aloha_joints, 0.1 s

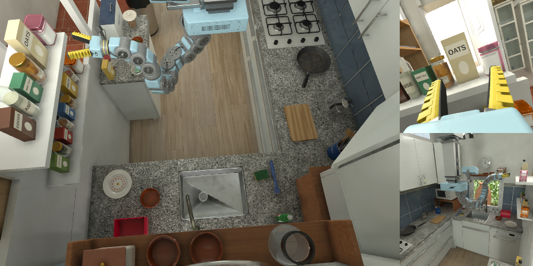R joints -27 27 -25 27 103 25 -7, 666 253 955, 99 -4 16, -3 -100 -9, 86. Torso joints 522. Base. Camera 150 1018 1806, -1 -35 -94, -100 8 -2
[-0.472, 0.466, -0.444, 0.467, 1.805, 0.439, -0.128, 0.93, 0.522, 0.000, 0.000, 0.000]

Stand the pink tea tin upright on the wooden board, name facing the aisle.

[-0.390, 0.497, -0.409, 0.478, 1.879, 0.514, -0.252, 0.93, 0.522, 0.000, 0.000, 0.000]
